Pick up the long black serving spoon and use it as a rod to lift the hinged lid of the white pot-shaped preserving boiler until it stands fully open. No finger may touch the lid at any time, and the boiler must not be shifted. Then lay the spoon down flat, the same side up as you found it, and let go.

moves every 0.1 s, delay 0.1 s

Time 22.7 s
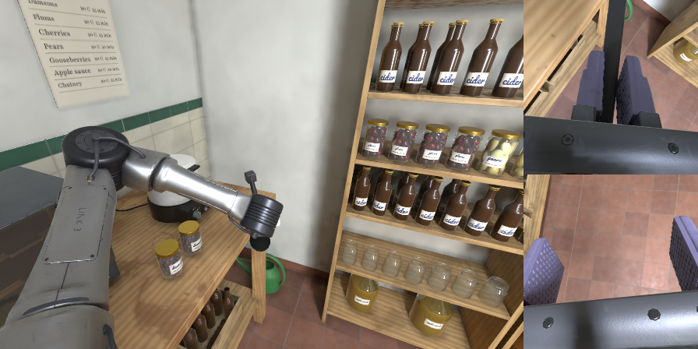C527 R580592241513559579599497486094e578619143 L500604390494562578600500508015e427545355 E570527

L487498517500491500500
L481497524500487500500
L479497527500485500500
L478497529500483500500
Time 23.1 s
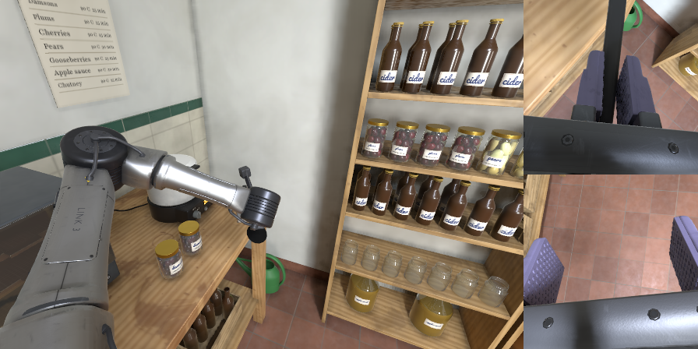C527 R580592241513559579599497486094e578619143 L494603397483562577598500521015e426545354 E570527

L477498530500483500500
L476498530500483500500
L477498530500483501500e505503503
L478498529500484501500
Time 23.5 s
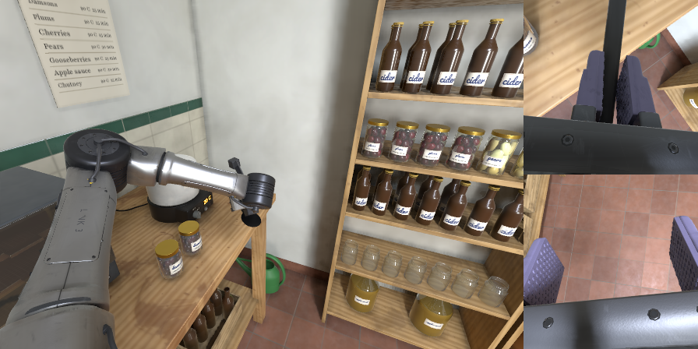C527 R580592241513559579599497486094e578619143 L484602409466562570590500544015e426546355 E570527

L480499527501485500500
L483499522501488500500
L487500517500490500500
L493500510
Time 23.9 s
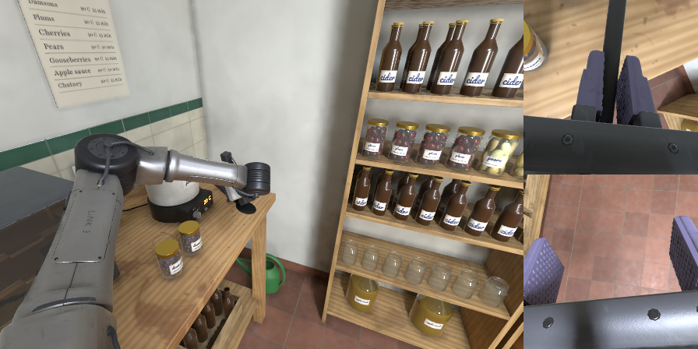C527 R580592241513559579599497486094e578619143 L477602420452562562579500561015e428549357 E570527

L497500504
hold
hold
L494499503
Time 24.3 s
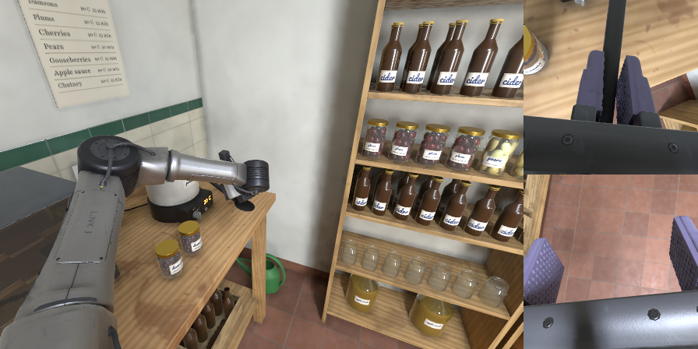C527 R580592241513559579599497486094e578619143 L475602421450562561577500563015e429550357 E570527

L487498506
L482498507
L482498507
L484499506
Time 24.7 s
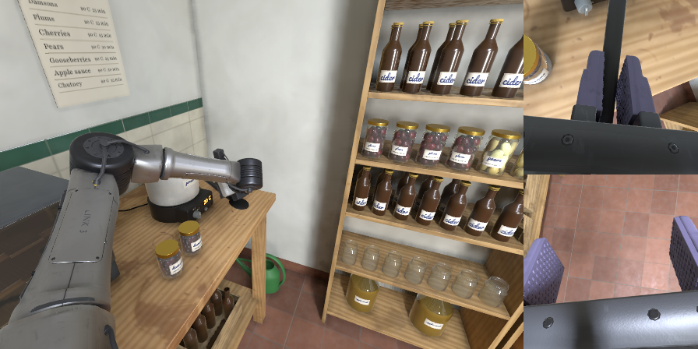C527 R580592241513559579599497486094e578619143 L470601424450562561578500563015e427548356 E570527

L486498505
L491492503
L496484502501499500500
L498478502501499501500
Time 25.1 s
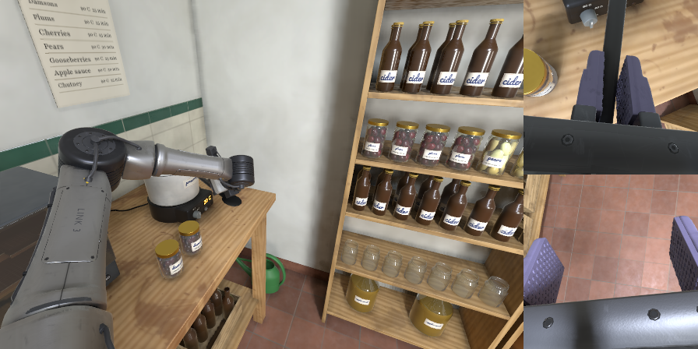C527 R580592241513559579599497486094e578619143 L465599425450562561577500563015e424545354 E570527

L498475502501500501500
L496468503503500502500
L494464504504499503500
L490462505504499504500
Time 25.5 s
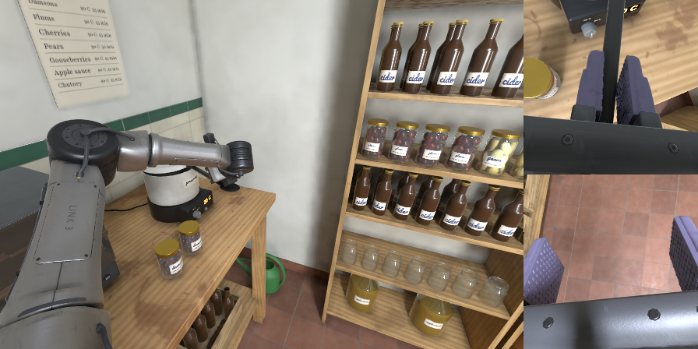C527 R580592241513560579599497486094e578619143 L464588426450561561577500564016e423541352 E570527

L486463507504499504500
L481465509505499504500
L477467511506499505500
L474469512506499505500
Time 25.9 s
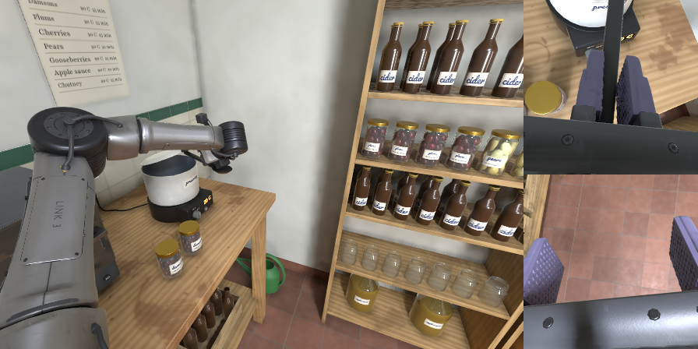C527 R580592241513559579599497486094e578619143 L458574429447557563576500565015e422535348 E570527

L471472513506498505500
L470475514505498505500
L470476514504498504500
L470477514503499503500
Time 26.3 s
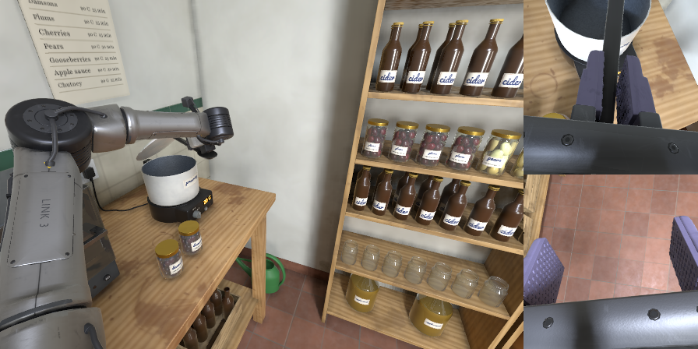C527 R580592241513559579599497486094e578619143 L447564434443550565576500566015e419531344 E570527

L469477514502498502500
L468480515
L467481515
L467485515501498501500
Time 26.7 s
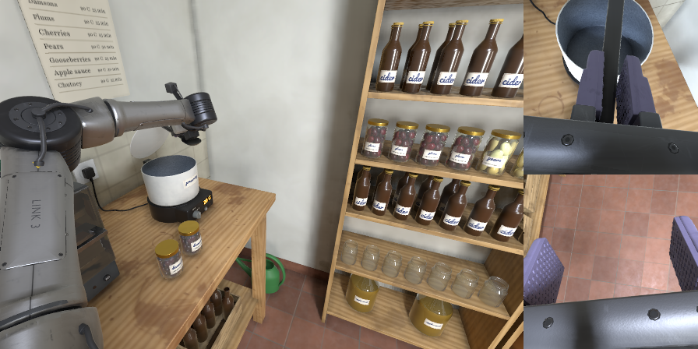C527 R580592241513559579599497486094e578619143 L434555440442548565575500566015e416530342 E570527

L467487515
L469491514501498501500
L472493513
L476496511
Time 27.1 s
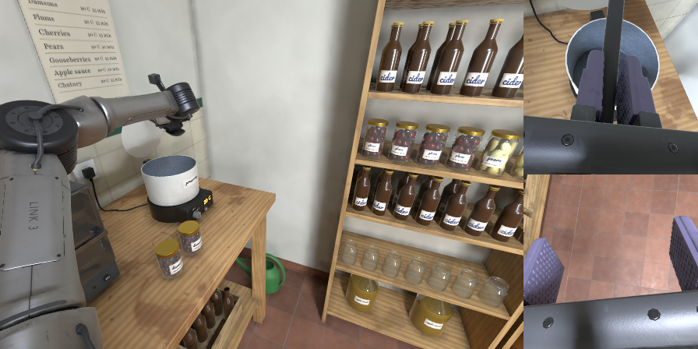C527 R580592241513559579599497486094e578619143 L421550446441548565574500567015e414531342 E570527

L479498509
L484499507501499500500
L488500506
L493500504
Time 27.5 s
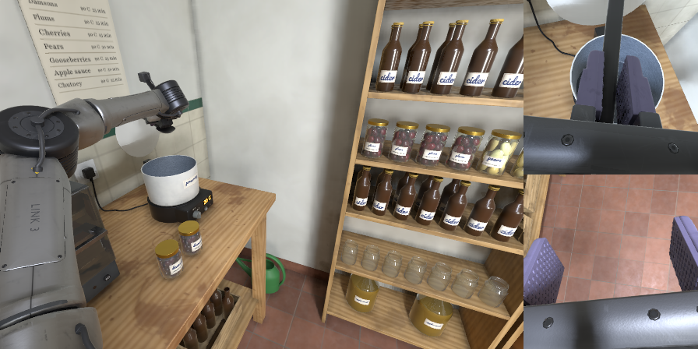C527 R580592241513559579599497486094e578619143 L414549449441547565574500568015e413533343 E570527

L497500501500499501500
L499499500
hold
L501500500
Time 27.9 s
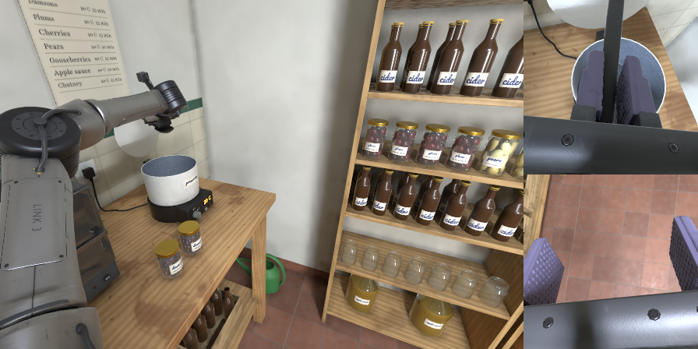C527 R580592241513559579599497486094e578619143 L412549450440547565573500568015e413534343 E570527

L510503496
L522507492500500500500
L533512489500502500500
L539516489499503500500
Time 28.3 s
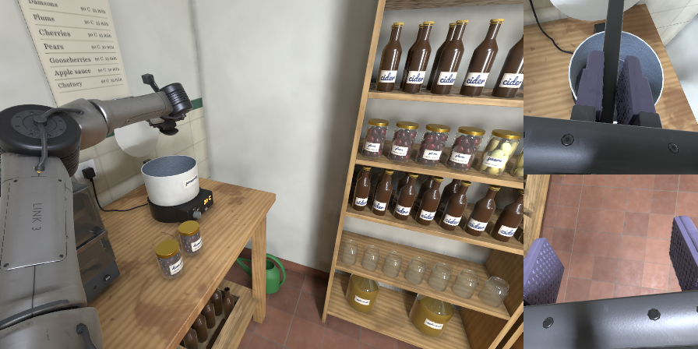C527 R580592241513559579599497486094e578619143 L418551448440547565573500568015e414533343 E570527

L544522492499506499500
L547528495499508499500
L547534500499512499500
L545536505498514499500
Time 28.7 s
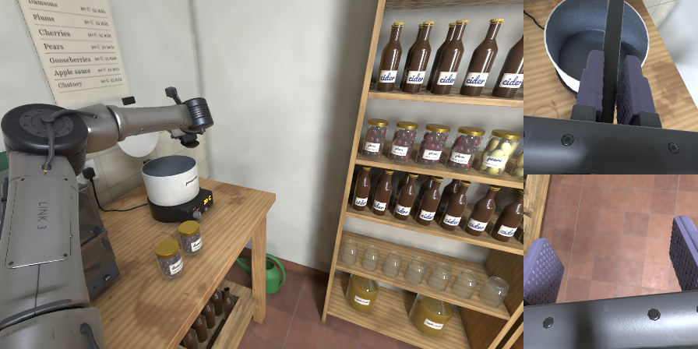C527 R580592241513560579599497486094e578619143 L436561445446548569579500561015e416533344 E570527

L544539508498516499500
L543539510498517499500
L543541510498518499500
L542541510498517499500
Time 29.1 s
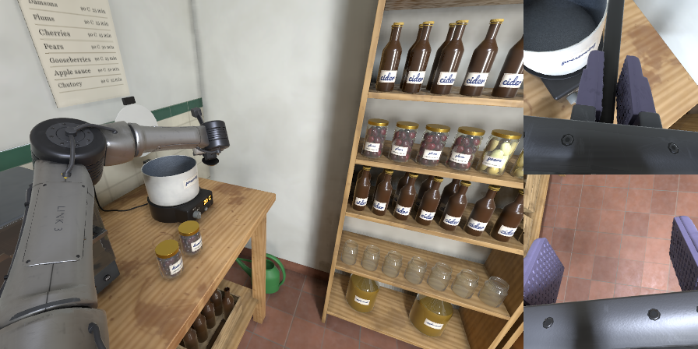C527 R580592241513560579599497486094e578619143 L454577448463551578591501542015e419540349 E570527

L539543509499516500500
L534546508499514500500
L528550506499512499500
L522553505499509499500
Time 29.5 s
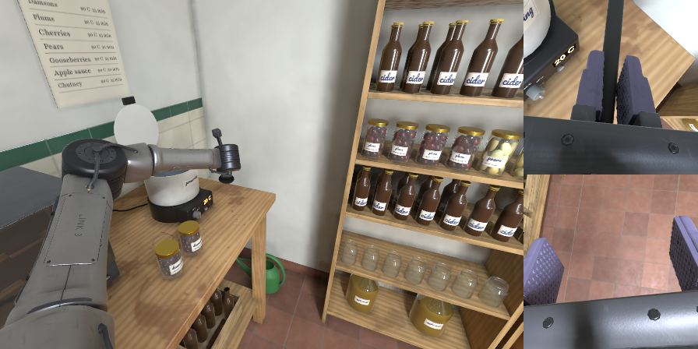C527 R580592241513560579599497486094e578619143 L469595452481552583598501522015e422551356 E570527

L514555503499506500500
L508556502500503500500
L503556501500502500500
L501555500
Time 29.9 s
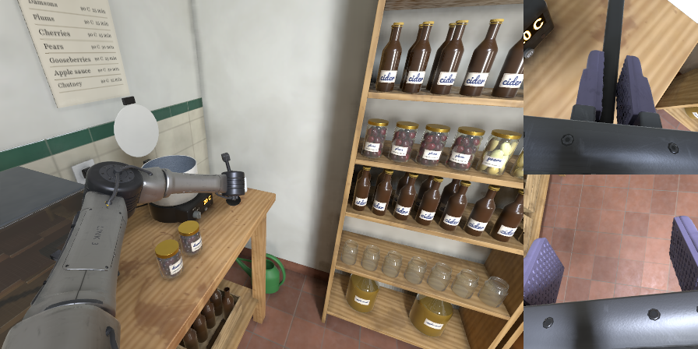C527 R580592241513559579599497486094e578619143 L475618453487553584599501514015e425565360 E570527

L500550499500500500500
L500543500
L500536500
L500530500
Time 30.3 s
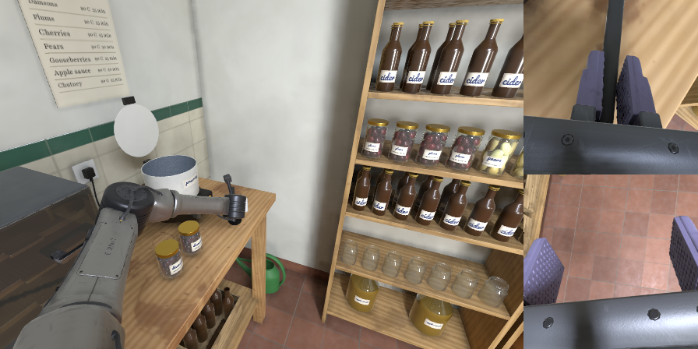C527 R580592241513560579599497486094e578619143 L475637453488553584599501514015e427578362 E570527

L500523500
L500516500
L500508500
hold
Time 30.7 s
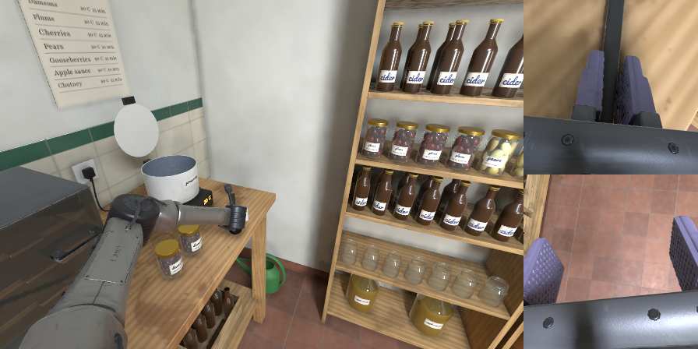C527 R580592241513559579599497486094e578619143 L475646453488552584599501514015e429585362 E570527

L500501499498500499500
hold
hold
L500501500
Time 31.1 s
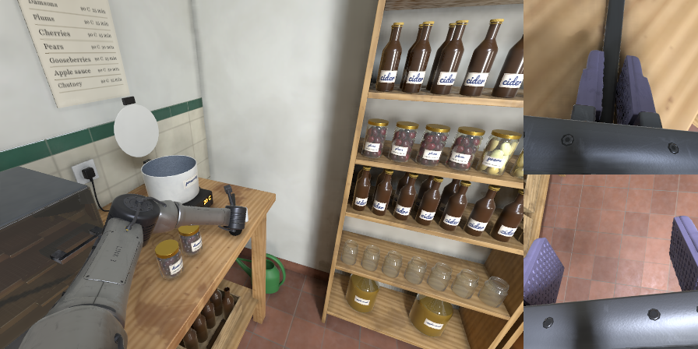C527 R580592241513559579599497486094e578619143 L475646453488553584599500514015e429586362 E570527

hold
L500500500499500500522
hold
hold
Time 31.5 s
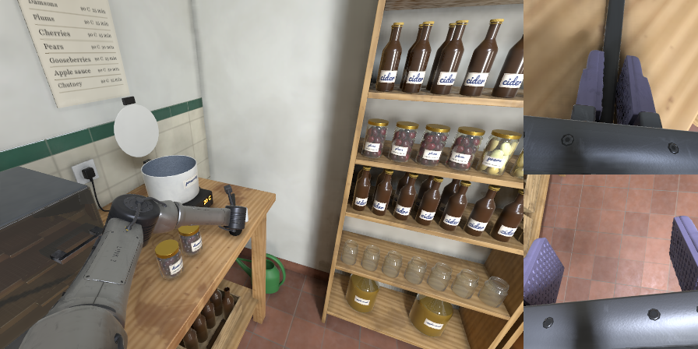C527 R580592241513559579599497486094e578619143 L475646453488554584599500514015e429586362 E570527

hold
hold
hold
L500495498500500500512
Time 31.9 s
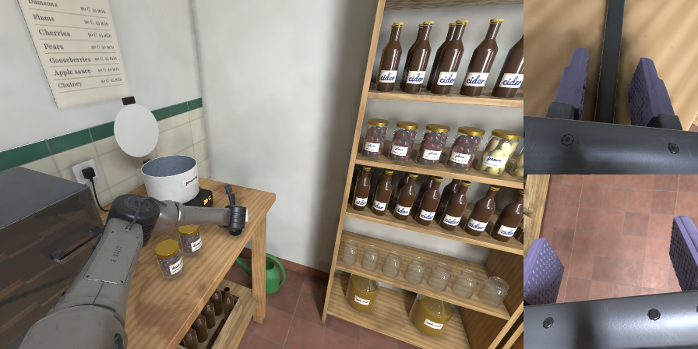C527 R580592241513559579599497486094e578619143 L475646453488554583599500514037e429586362 E570527

L500485495
L501474491500500500521
L502466488
L502463485500500500525
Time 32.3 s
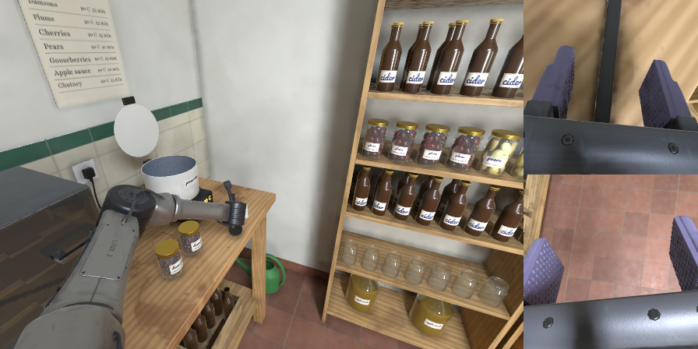C527 R580592241513559579599497486094e578619143 L475639450488554583599500514062e427580362 E570527

L502462482
L502465481500500500519
L503469482
L502478487
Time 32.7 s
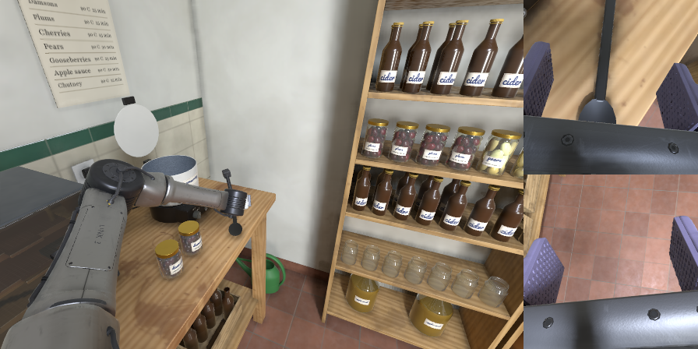C527 R580592241513559579599497486094e578619143 L476624443488554584599500514094e425563360 E570527

L501489494
hold
hold
hold
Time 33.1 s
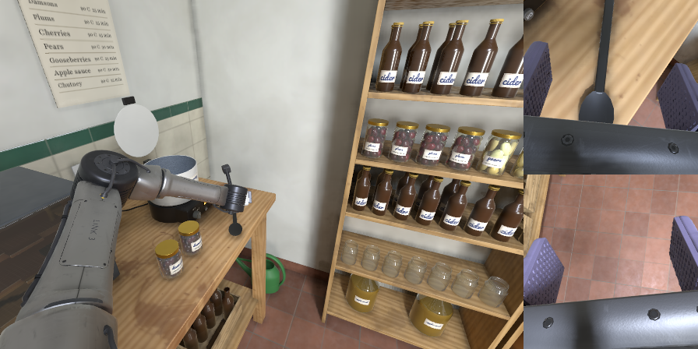C527 R580592241513559579599497486094e578619143 L477620441488554584599500514094e424558358 E570527

hold
hold
hold
hold
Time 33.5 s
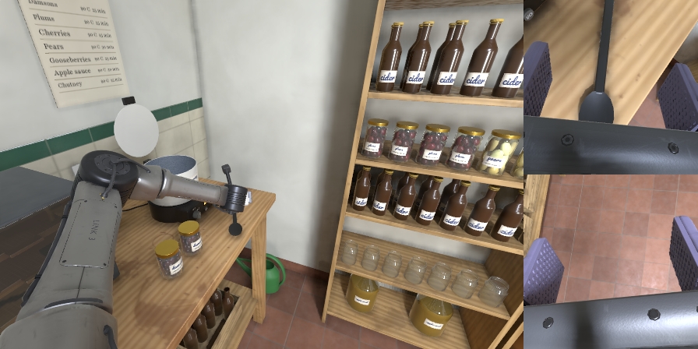C527 R580592241513559579599497486094e578619143 L477620441488554584599500514094e424558358 E570527

hold
hold
hold
hold
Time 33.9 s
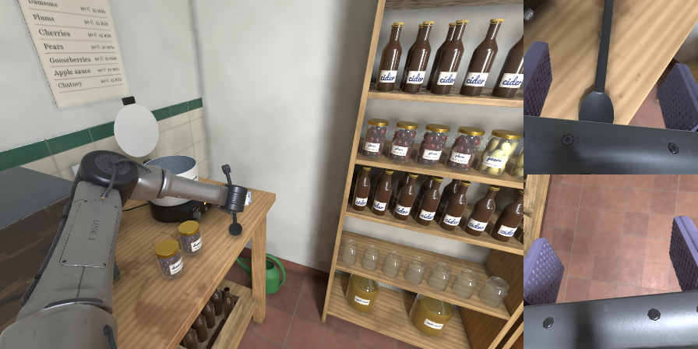C527 R580592241513559579599497486094e578619143 L477620441488554584599500514094e424558358 E570527

hold
hold
hold
hold
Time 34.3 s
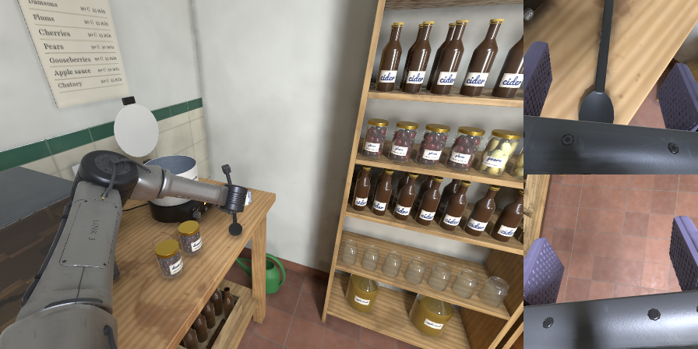C527 R580592241513559579599497486094e578619143 L477620441488554584599500514094e424558358 E570527

done
